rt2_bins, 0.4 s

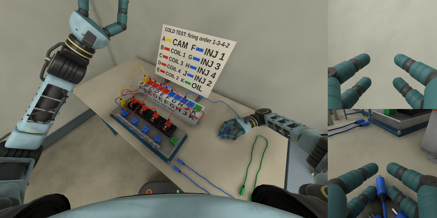R 376 -337 847, -23 91 -35, 97 25 0, 10, tips 18 -13 131, 19 13 131, -19 14 131, -19 -15 132. L 506 103 1362, 44 -67 60, 16 -60 -78, 30, tips 19 23 131, 19 -24 131, -19 -24 131, -19 23 131. Base. Head -2 52. Camera 127 -3 1400, 61 -2 -79, -4 -100 0

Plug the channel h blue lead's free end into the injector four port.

0 128 128 128 128 128 128 255 128 134 128 128 122 128 128 130 128 128 128 128 128 128 128 128 128 128 185 128 128 128 128 128 128 128 128 128 128 128 128 128 128 128 128 128
